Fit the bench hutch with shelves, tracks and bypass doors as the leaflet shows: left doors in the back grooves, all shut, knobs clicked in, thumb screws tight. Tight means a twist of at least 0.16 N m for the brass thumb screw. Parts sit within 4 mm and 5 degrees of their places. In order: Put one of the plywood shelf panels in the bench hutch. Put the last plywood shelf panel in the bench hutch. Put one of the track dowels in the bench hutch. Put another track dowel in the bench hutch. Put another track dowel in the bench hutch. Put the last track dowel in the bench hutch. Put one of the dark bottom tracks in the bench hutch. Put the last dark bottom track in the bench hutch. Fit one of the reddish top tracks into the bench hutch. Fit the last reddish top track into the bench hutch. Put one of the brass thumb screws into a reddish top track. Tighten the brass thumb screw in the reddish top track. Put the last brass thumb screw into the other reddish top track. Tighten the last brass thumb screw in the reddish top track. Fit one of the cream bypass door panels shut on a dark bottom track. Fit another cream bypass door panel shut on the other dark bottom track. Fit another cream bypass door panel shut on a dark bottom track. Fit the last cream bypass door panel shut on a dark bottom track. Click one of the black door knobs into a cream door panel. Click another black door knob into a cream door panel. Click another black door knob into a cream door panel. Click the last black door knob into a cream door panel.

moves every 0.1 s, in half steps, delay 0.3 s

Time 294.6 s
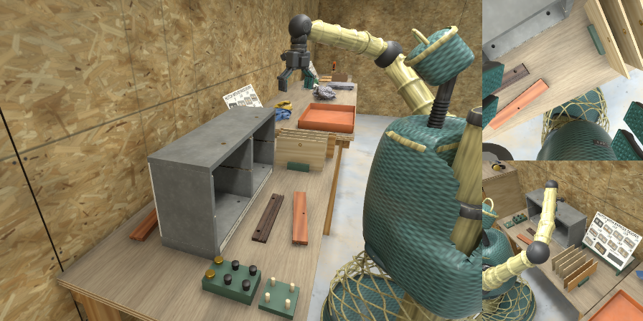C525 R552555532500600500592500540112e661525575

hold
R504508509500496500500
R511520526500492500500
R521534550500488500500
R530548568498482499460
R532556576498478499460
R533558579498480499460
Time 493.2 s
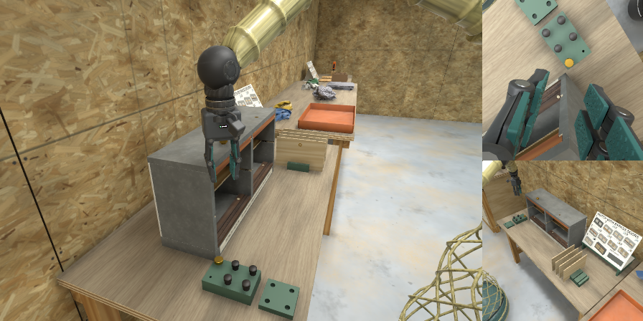C525 R485580392499600503405500469040e569460452

R491584486502462501500
R491586495499462502500
R490586506499462502500
R491588513501462503500
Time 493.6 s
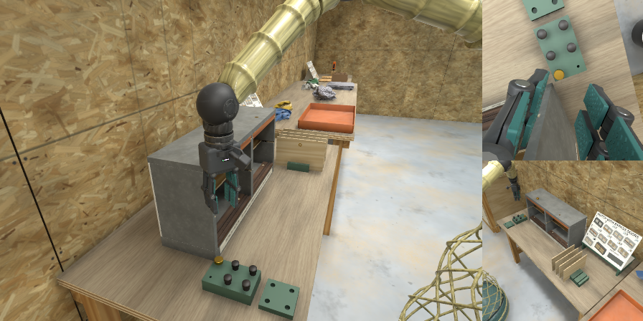C525 R484597386498600503418500443040e564474447

R491586518501462503500
R492586523501462503500
R494586528502462501500
R494578528502464501500
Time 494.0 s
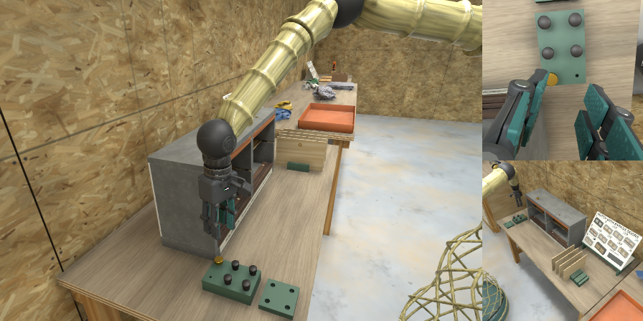C525 R482616388497600502437500422040e560489449

R495566527500470500500
R497544519500480500500
R498518508
R500502500
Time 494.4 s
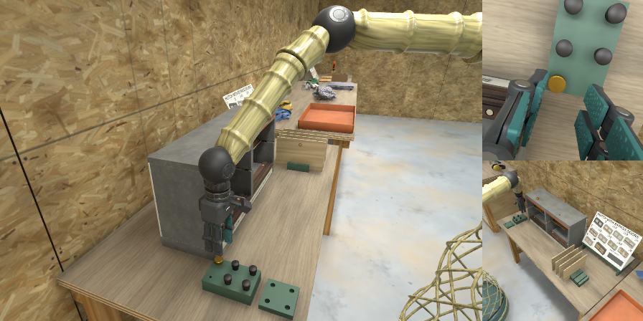C525 R480633394497600502460501408040e559504452

hold
hold
hold
hold
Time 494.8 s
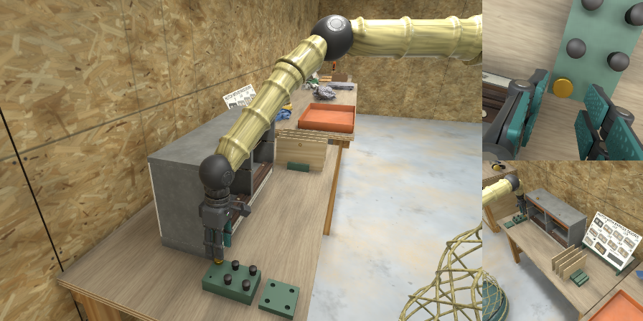C525 R480636395497600502464501407040e559506452

hold
R498512499502500501500
R497526501e496518482
R497536501
R497538501
R498536499
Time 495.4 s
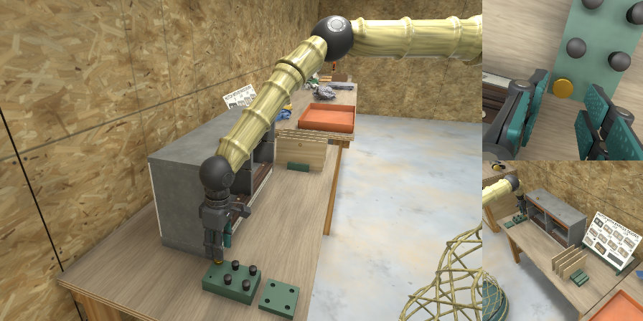C525 R480638395496600503463501407040e559508451

R500532500
R500518500
hold
hold
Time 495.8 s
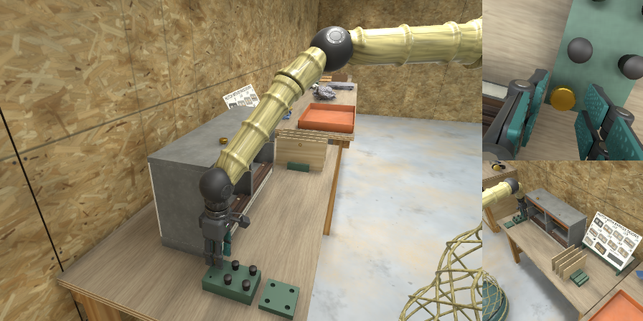C525 R479646396496600503463501407040e559514449

R500498500502500501460
hold
hold
hold
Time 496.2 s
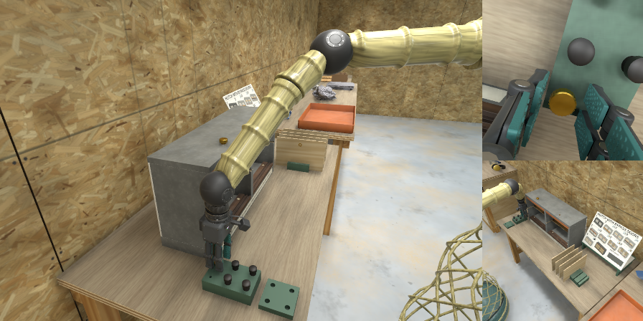C525 R479647396496600503464502407039e559514449

hold
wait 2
R500476500
R504450500500498500500
R523430503505490498500
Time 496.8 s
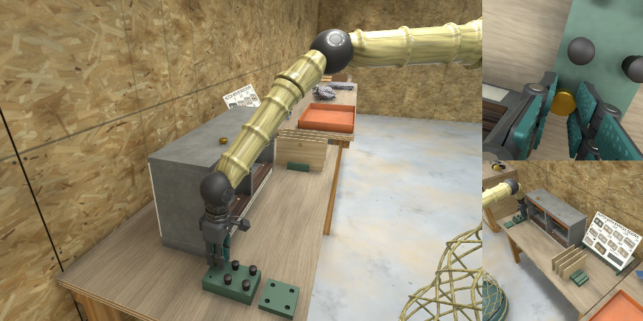C525 R479647396496600504463502407023e559514448

R545424508513482498500
R562418515519476494500
R570418521520470492500
R570422535518468491500e519398515
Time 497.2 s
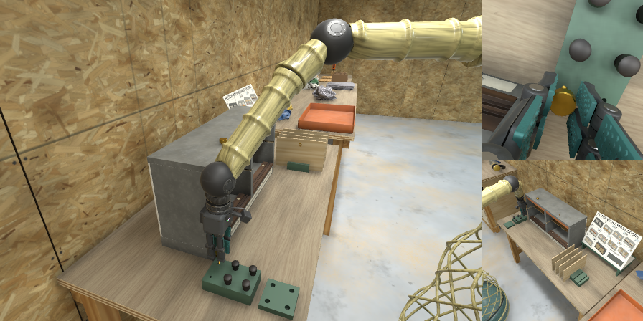C525 R482636396496600506468504405023e559500451

R565424548515466490500
R558428562510466489500
R552434573506466489500
R543438581501468489500
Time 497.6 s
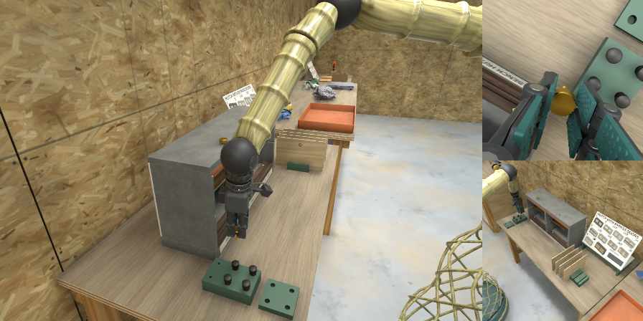C525 R497619402496598518489517402023e563478455

R537442588498470490500
R532444589497472492500
R528446592495474493500
R525446594493478492500e554468599
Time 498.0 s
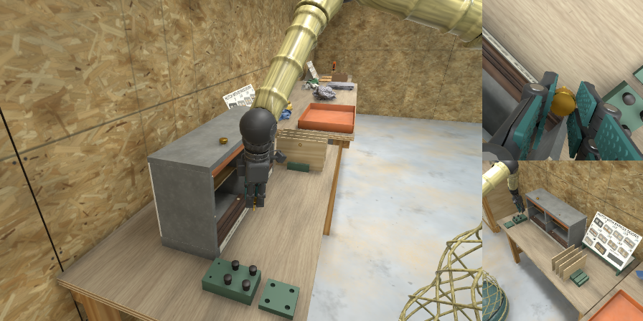C525 R507605418498598520515520403023e571465472

R522448595492480494500
R520446594494480494500
R520446594494482494500
R519446592491486495500
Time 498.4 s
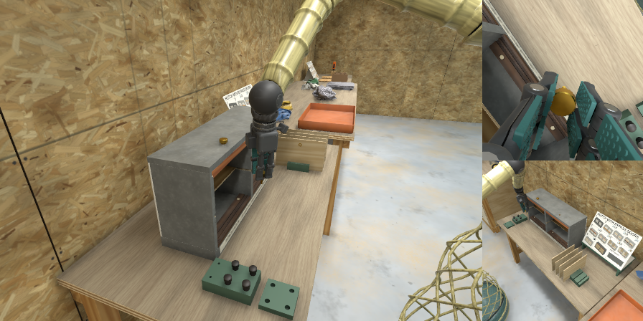C525 R513594438499599515533515407023e583458494

R518446593493486496500
R517448593493486496500
R514448593495486497500
R508452597495484497500
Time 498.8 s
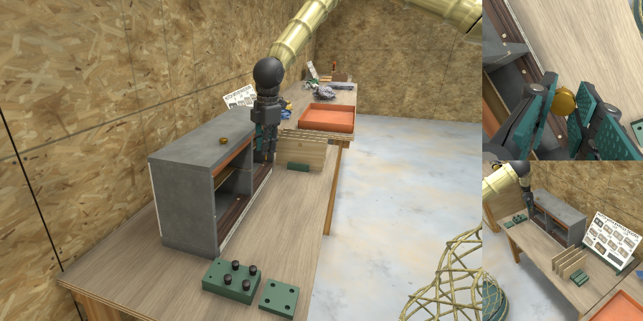C525 R517582458500600509545508411023e598455514

R504456599496482500500
R499466601496480500500
R492472605497476501500
R487480606497474501500
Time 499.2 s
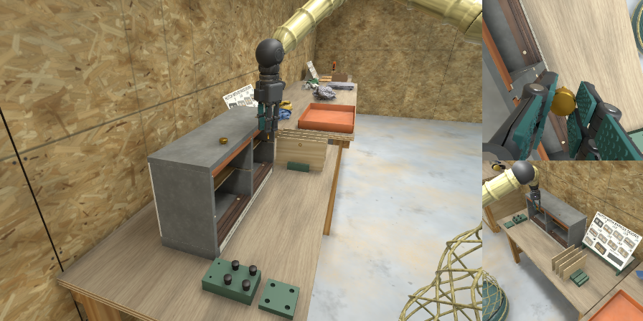C525 R519571479501600505555503417023e613456530

R483488604496470503500
R481494605496468503500
R478498601495468504500
R481500583496474503500
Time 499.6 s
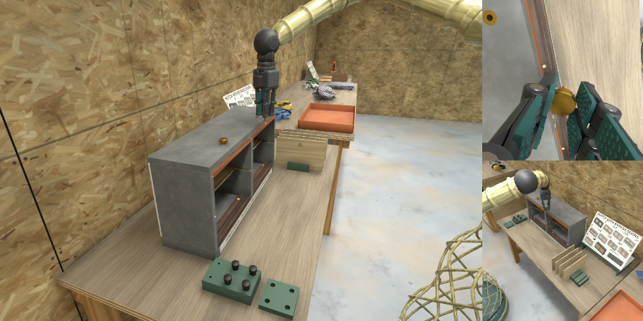C525 R518566502500600501570501428023e623462541

R486500561498480504500
R490498531501488503500
hold
R500498496
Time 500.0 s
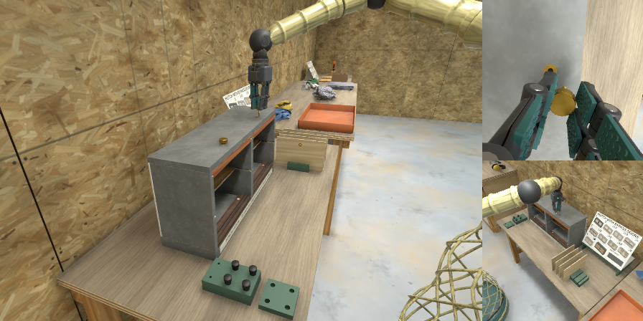C525 R513566522498600497583500445023e627469546

hold
hold
hold
R499502497502500501500
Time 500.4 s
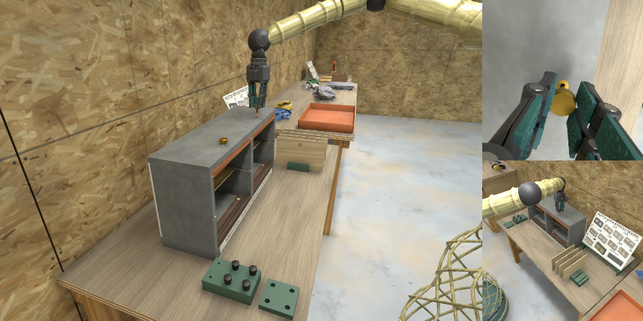C525 R513566524497600497585501448023e627469546

R499504497505500503500
R499508497505500503500
R499508497504500502500
R501508498
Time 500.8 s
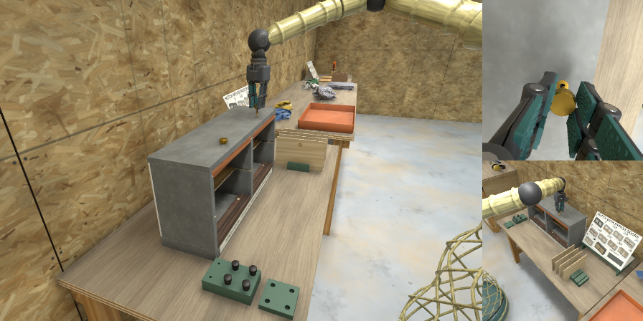C525 R513567525497600498585502448023e627469546

R501508498
hold
hold
hold
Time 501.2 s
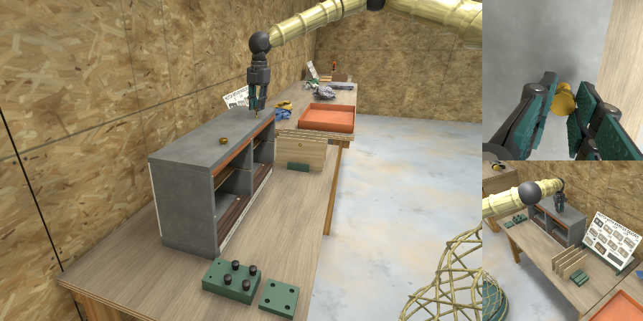C525 R513569524496600501585504448023e626469546

hold
R498508499
R498518499500500496500
R499524497
R499522497500504496500
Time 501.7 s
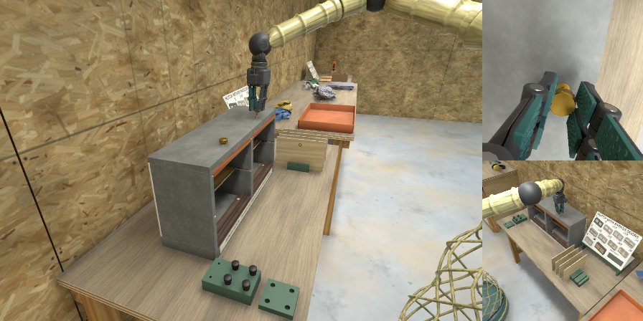C525 R512569524496600501585504448023e626470546

R501512498499528497500
R501502498498556499500
R501502498499580497500
R501502498499594497500e487474482
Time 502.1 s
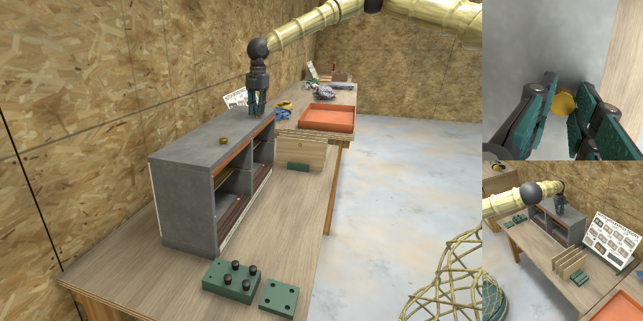C525 R512574524499600500583501445023e623471544

R501502498498598499500
R501502498500598500500
R501502498498598499500
R501502498498598499500
